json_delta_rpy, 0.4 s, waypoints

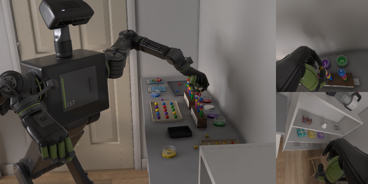R 388 -285 239, 0 1 -100, 99 16 1, 13, tips 17 27 106, 18 67 107, 7 44 74, -10 40 66, -21 39 60. L 253 579 148, 24 -6 -97, -37 -93 -3, 3, tips 18 -34 107, 18 -59 107, 7 -44 69, -10 -41 61, -21 -40 55. Base. Camera 1013 -620 660, -66 67 -34, 72 69 -4

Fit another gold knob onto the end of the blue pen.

{"right": {"position": {"x": 0.2, "y": 0.4, "z": 0.6}, "rotation": {"roll": -0.2, "pitch": 0.2, "yaw": 0.0}, "grip": 0.14, "thumb": {"thumb_x": -0.1, "thumb_y": -0.6, "thumb_z": 0.0}, "index": {"index_x": 0.0, "index_y": 0.0, "index_z": -0.1}, "middle": {"middle_x": 0.0, "middle_y": 0.1, "middle_z": -0.5}, "ring": {"ring_x": -0.1, "ring_y": 0.7, "ring_z": -0.5}, "little": {"little_x": 0.4, "little_y": 0.1, "little_z": -0.9}}, "left": {"position": {"x": 0.1, "y": 1.2, "z": -0.1}, "rotation": {"roll": 0.3, "pitch": -0.3, "yaw": -30.3}, "grip": 0.00, "thumb": {"thumb_x": -0.2, "thumb_y": -0.7, "thumb_z": -0.9}, "index": {"index_x": -0.2, "index_y": 1.2, "index_z": 0.3}, "middle": {"middle_x": -0.1, "middle_y": 0.0, "middle_z": 0.3}, "ring": {"ring_x": -0.1, "ring_y": 0.3, "ring_z": 0.7}, "little": {"little_x": 0.3, "little_y": 0.0, "little_z": -0.1}}, "base": {"forward": -0.4, "left": 0.4, "turn_left": 0.0}}
